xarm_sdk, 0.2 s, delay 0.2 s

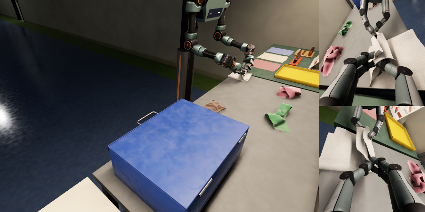R 468 -66 890, 33 77 -54, 84 2 54, 0, tips 0 -5 145, 12 4 148, -12 3 147. L 470 44 886, 32 -82 -47, -84 -2 -54, 0, tips 0 15 142, 12 3 144, -12 5 144. Base. Camera 920 -1547 1458, -57 63 -54, 74 67 0
right.set_servo_cartesian([467.7, -65.9, 890.4, 135.4, -40.1, 123.5])
right.set_gripper_position(0)
right.move_thumb(0.0, -5.3, 145.4)
right.move_index(11.5, 4.4, 148.4)
right.move_middle(-11.5, 3.3, 146.5)
left.set_servo_cartesian([469.5, 43.9, 886.0, -131.3, -44.4, -127.1])
left.set_gripper_position(0)
left.move_thumb(0.0, 15.1, 142.3)
left.move_index(11.5, 3.3, 143.9)
left.move_middle(-11.5, 4.5, 143.9)
base.move(0.0, 0.0, 0.0)

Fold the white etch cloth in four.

right.set_servo_cartesian([436.5, -66.2, 879.5, 133.1, -38.8, 125.2])
right.move_thumb(0.0, 9.6, 137.5)
right.move_index(11.5, -11.4, 140.6)
right.move_middle(-11.5, -8.1, 140.5)
left.set_servo_cartesian([441.8, 43.2, 877.2, -128.7, -43.1, -129.0])
left.move_thumb(0.0, -7.0, 130.6)
left.move_index(11.5, 21.9, 132.6)
left.move_middle(-11.5, 21.3, 133.4)
base.move(0.0, -0.1, 0.0)
